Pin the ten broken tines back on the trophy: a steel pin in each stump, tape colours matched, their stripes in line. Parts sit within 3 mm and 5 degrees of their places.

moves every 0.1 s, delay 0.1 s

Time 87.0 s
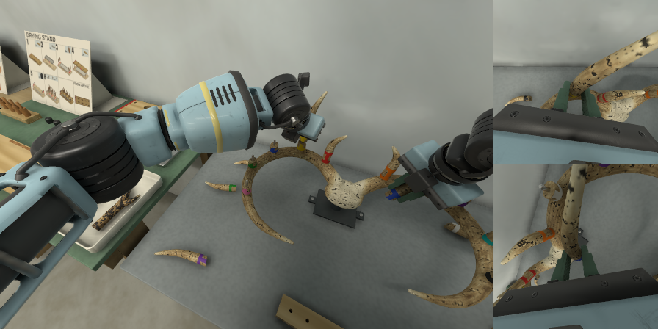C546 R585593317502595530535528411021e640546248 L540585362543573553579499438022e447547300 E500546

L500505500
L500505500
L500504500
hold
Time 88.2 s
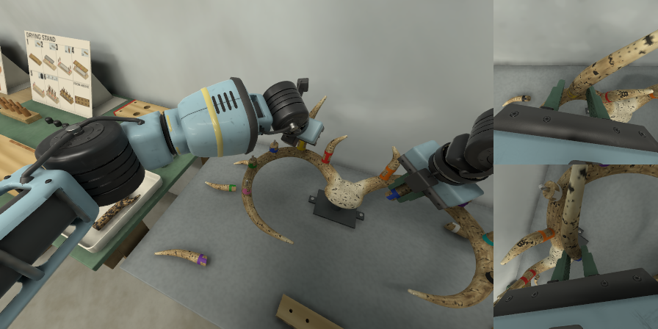C546 R585593317502595530535528411021e640546248 L540588362543573553579499438041e447549300 E500546

R492498505501498497500 L493488492
R484496509501497495500e491497522 L488481486499500500500
R476495513502496493500 L483476482497498499500
R472493516502495492500 L477477482494495498500
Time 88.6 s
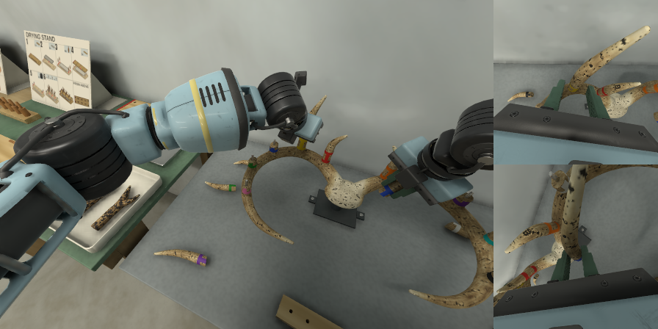C546 R580591320505595531540527412021e638545252 L537581358543574552579498439041e443546300 E500546

R469492517502495491500 L470482486491492496500
R468493518502495491500 L464493491488489495500
R468493518502494491500 L461501497486488495500
R468493518502494491500 L461507502486488495500
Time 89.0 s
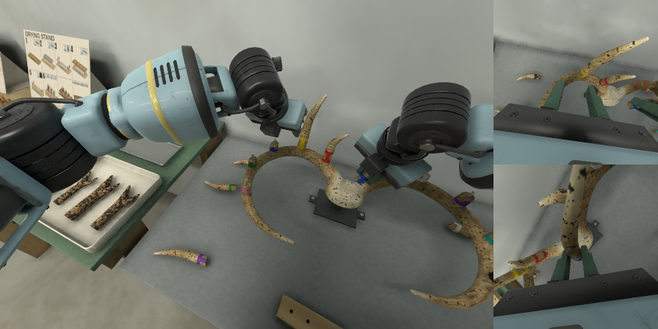C546 R567588327515593535550523416021e628544269 L523575352541578547586485451041e431543300 E500546

R468493518503494490500 L462512505487488495500
R467493518503494491500 L462514506487488496500
R467492518502494491500 L463516507487489496500
R468492518502495491500 L465517509487489495500
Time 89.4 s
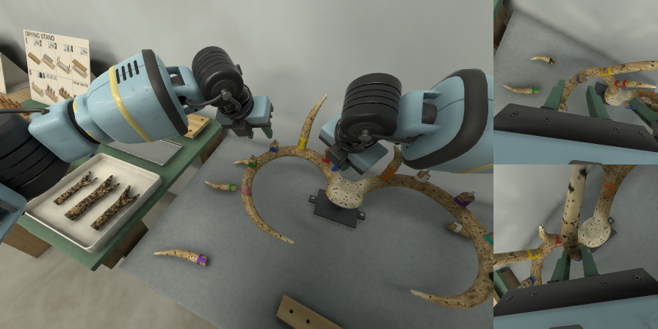C546 R553585335524589540560519422021e613542283 L507580354539584538591471471041e419546299 E500546

R467493518502494491500e461488522 L465519510487488495500
R467493519503494491500e459479519 L465520511487488495500
R467492519503494491500e460480516 L466519511487488495500
R468494518502494490500e459487514 L468520511487488495500
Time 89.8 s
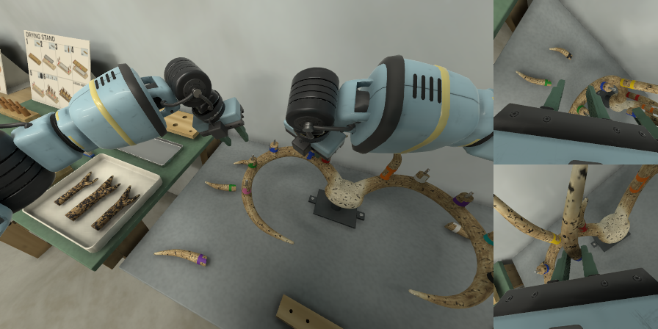C546 R539583343533583545568512428021e596537293 L492589359539587528592461494041e411551296 E500546

R468494519502494490500 L469520511487488495500
R469494519502494491500 L470520511487488495500
R471496518502494492500 L470520511487489495500
R475497516502495493500 L473518511489490496500
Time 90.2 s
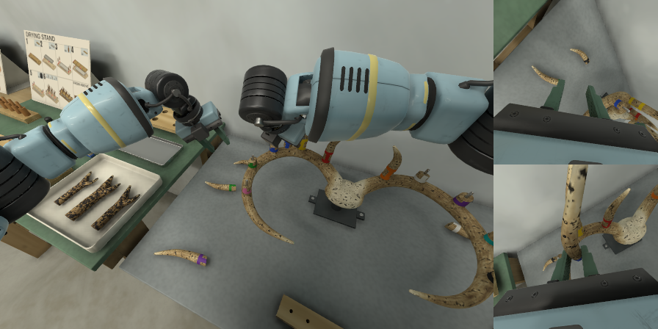C546 R526580352540577550576504435021e579532298 L479598364542589518587455518041e407556294 E500546

R481498512502497495500 L478515509492492497500
R488499508501498498500 L486510506495495498500
L493505503497497499500
R499500500
